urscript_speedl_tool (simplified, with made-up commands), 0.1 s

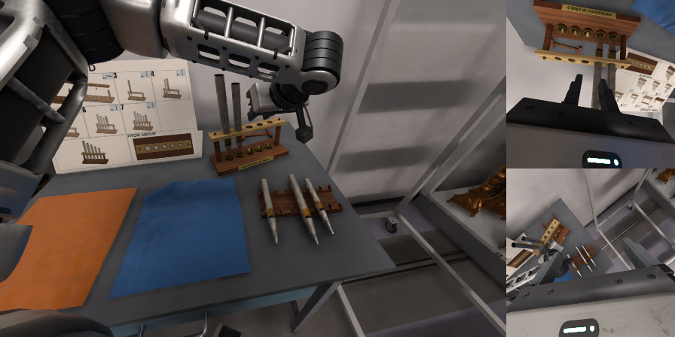R 223 -85 251, 17 82 54, 95 0 -30, 110. L 14 180 422, -36 63 69, -91 -9 -40, 30. Base. Camera 1194, 0 64 77, 100 0 0

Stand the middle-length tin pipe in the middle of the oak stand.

right: speedl(in_tool([0.000, 0.000, 0.000, 0.00, 0.00, 0.00]), a=5)
right: rq_move(0)
left: speedl(in_tool([0.108, -0.074, 0.013, 0.15, 1.08, 0.27]), a=5)
left: rq_move(185)
set_base([0.000, 0.000, 0.00])
